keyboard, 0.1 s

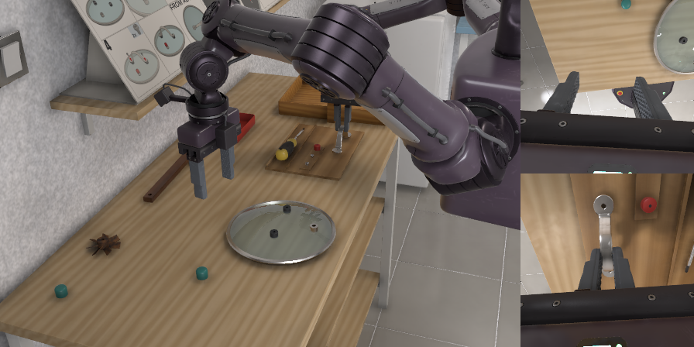R 191 760 1584, 0 100 0, -93 0 36, 13. L -102 556 961, 1 100 0, 56 0 83, 66. Base. Camera 830, -2 49 87, 100 4 0

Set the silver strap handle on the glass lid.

R> a4 r15 s9 x13
